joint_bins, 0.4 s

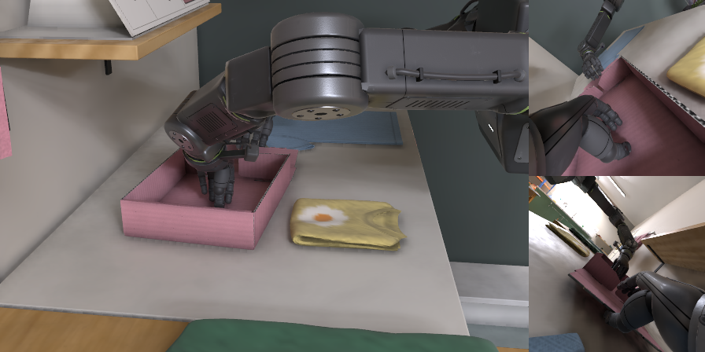R joints 53 60 -66 79 148 -63 -94, 508 -232 20, 8 54 -84, 11 83 55, 48, tips 16 29 103, 17 89 104, 4 90 105, -10 90 102, -24 88 85. L joints 98 26 -120 84 -40 36 119, 525 16 16, 0 -6 -100, -1 100 -6, 28, tips 13 -19 104, 17 -60 105, 4 -60 105, -10 -60 103, -23 -62 91. Torso joints 619. Base. Camera 326 925 429, 13 -92 -37, -99 -14 -1

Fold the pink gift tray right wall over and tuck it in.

130 129 127 132 126 132 134 123 127 134 127 128 128 128 128 128 128 128 128 128 128 128 128 128 128 128 128 128 128 128 87 128 128 128 128 128 128 128 128 128 128 128 128 128 128 128 128 128 128 128
